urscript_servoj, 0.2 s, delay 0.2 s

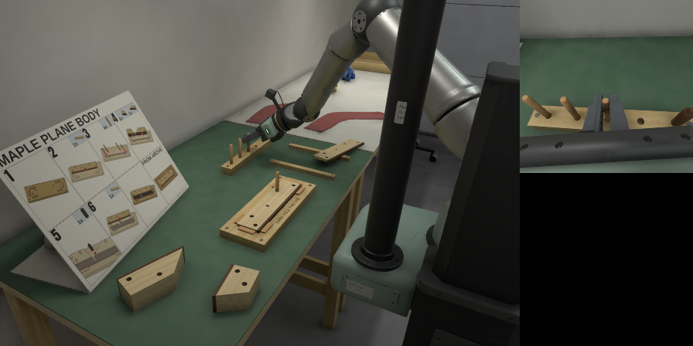R joints -57 54 -2 90 108 37 43, 340 658 869, -11 83 -54, 99 13 0, 8. Torso joints 516. Camera -656 66 1365, 77 42 -47, 48 -88 1
servoj([-0.9908, 0.9458, -0.0317, 1.5638, 1.8909, 0.6514, 0.7443])
rq_move(236)
set_torso([0.516])

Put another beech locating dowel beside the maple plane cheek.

servoj([-0.9883, 0.8826, -0.0277, 1.5963, 1.8496, 0.6400, 0.7914])
rq_move(254)
